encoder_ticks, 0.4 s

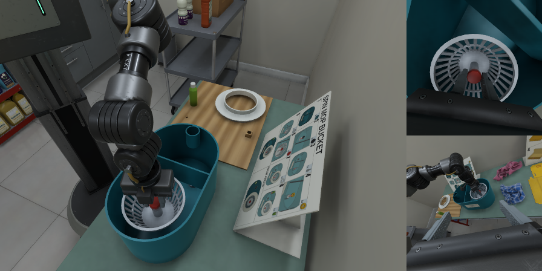R joints 73 65 -43 144 -62 0 -44, 442 -199 460, 47 69 -55, 66 -69 -30, 110. L joints 85 -1 -111 47 -71 10 102, 627 88 140, 0 0 -100, 63 77 0, 30. Torso joints 916. Base. Camera 931 16 705, -54 41 -74, 60 80 0
2884,2791,1564,3684,1339,2048,1551,110,3011,2033,783,2583,1242,2165,3206,30,916,0,0,2048

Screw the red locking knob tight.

2880,2793,1563,3684,1342,2047,1548,110,3065,2018,618,2650,1365,2276,2705,26,917,0,0,2048
